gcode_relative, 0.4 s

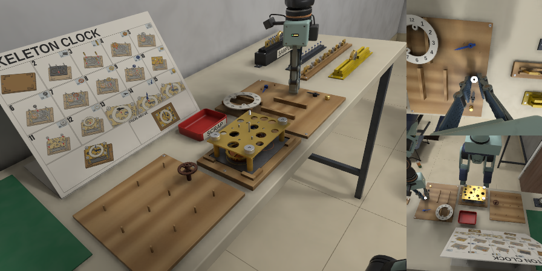R 499 -314 24, 0 0 -100, 33 -94 0, 20. Base. Camera 130 451 396, 60 -60 -53, -75 -65 -11

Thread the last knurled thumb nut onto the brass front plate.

G91 G1 X0.0 Y0.0 Z4.7 A0.0 B0.0 C0.0 S12.3
